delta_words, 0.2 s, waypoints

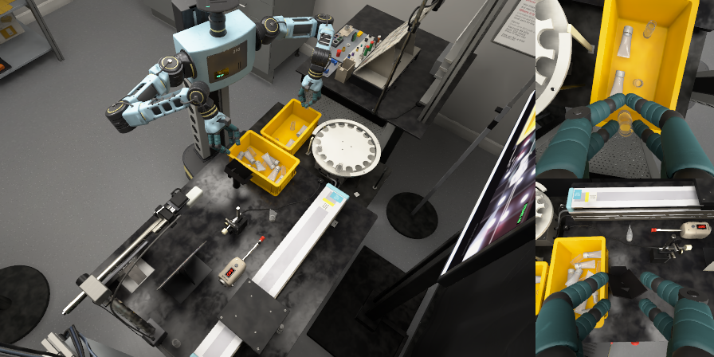R -83 1045 785, 45 82 -35, -61 0 -79, 36, tips 19 -26 131, 19 26 131, -19 26 131, -19 -26 131. L 238 1163 1131, -12 97 -21, -89 -1 45, 0, tips 19 7 131, 19 -6 131, -19 -15 131, -19 17 131. Base. Camera 2110, 5 85 53, 100 -5 0

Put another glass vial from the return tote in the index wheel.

R right 0 ccw 1 close 1t500500500i500500500m500500500r500500500 L right 28 up 10 near 16 tipaway 1 ccw 12t500498499i500506497m500504499r500496499 B500500500
